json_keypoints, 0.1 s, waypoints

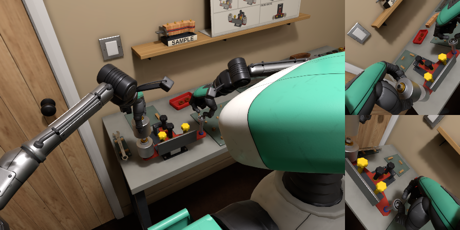R 474 -90 148, 1 1 -100, 95 32 2, 5, tips 17 33 106, 18 61 108, 6 43 74, -10 40 66, -21 39 60. L 469 136 218, 0 -1 -100, -92 38 0, 45, tips 16 -15 125, 25 -75 126, 6 -75 125, -10 -43 56, -22 -42 51. Base. Camera -24 263 627, 71 -34 -62, -46 -88 -5
{"right": {"points": [472.4, -90.6, 268.4, 462.4, -93.7, 148.2, 485.8, -85.7, 148.6], "thumb": [17.3, 32.6, 106.4], "index": [18.3, 61.2, 107.8], "middle": [6.3, 43.4, 74.4], "ring": [-10.0, 39.8, 66.2], "little": [-21.5, 39.1, 59.7]}, "left": {"points": [468.7, 136.8, 338.2, 439.1, 148.4, 218.1, 498.9, 123.6, 218.4], "thumb": [15.7, -15.4, 124.5], "index": [24.6, -75.1, 125.6], "middle": [6.4, -75.4, 125.4], "ring": [-10.1, -43.1, 55.7], "little": [-21.9, -41.5, 50.9]}, "base": [0.0, 0.0, 0.000]}

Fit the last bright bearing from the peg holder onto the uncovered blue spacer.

{"right": {"points": [472.5, -90.2, 260.4, 462.8, -93.5, 140.2, 485.4, -85.9, 140.6], "thumb": [17.3, 32.8, 106.0], "index": [18.2, 61.6, 108.0], "middle": [6.3, 43.3, 74.3], "ring": [-10.1, 40.6, 66.5], "little": [-21.0, 38.9, 59.5]}, "left": {"points": [468.4, 136.8, 338.6, 445.8, 145.3, 218.4, 492.2, 126.0, 218.8], "thumb": [19.2, -58.4, 109.5], "index": [21.5, -51.6, 119.4], "middle": [5.3, -54.0, 118.0], "ring": [-10.3, -43.4, 55.4], "little": [-21.1, -40.6, 52.0]}, "base": [-0.7, 0.4, 0.000]}
